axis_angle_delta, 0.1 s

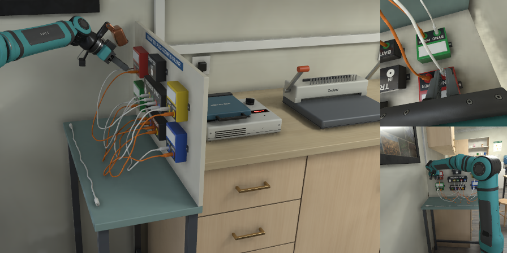R 791 78 257, 66 -38 -64, 49 87 0, 11. Base. Camera -421 -1255 797, 71 58 -40, 65 -76 3

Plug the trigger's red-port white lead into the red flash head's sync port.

position: 0.7 -0.5 0.1; rotation: -0.49 -0.78 0.39 0.2; gripper: 0.0
base: 0.0 0.0 0.0
